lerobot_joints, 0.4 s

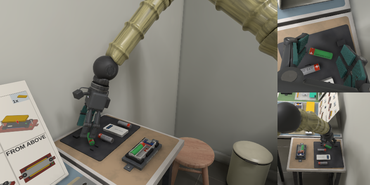R joints 137 30 20 115 117 21 9, 739 -198 861, 29 25 -92, 64 -77 -1, 76. Torso joints 552. Camera 420 280 1186, 23 -92 -33, -97 -24 -1
{"j1.pos": 137.2, "j2.pos": 30.3, "j3.pos": 20.2, "j4.pos": 114.6, "j5.pos": 117.3, "j6.pos": 20.9, "j7.pos": 9.1, "grip.pos": 68, "t1.pos": 551.9}

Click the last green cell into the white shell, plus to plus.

{"j1.pos": 137.2, "j2.pos": 30.1, "j3.pos": 20.0, "j4.pos": 114.7, "j5.pos": 117.0, "j6.pos": 20.6, "j7.pos": 9.2, "grip.pos": 68, "t1.pos": 551.8}
